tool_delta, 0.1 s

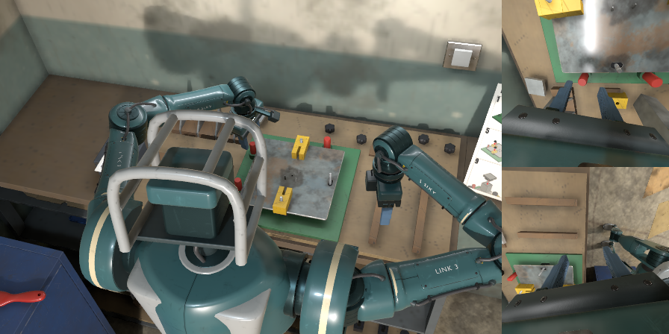R 206 1058 768, -1 100 0, -5 0 -100, 64. L -108 1161 1109, 3 99 16, -56 14 -82, 48. Base. Camera 1280, -7 76 65, 100 9 0

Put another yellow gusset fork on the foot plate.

R500500500 L468523506496500462500 B500500500
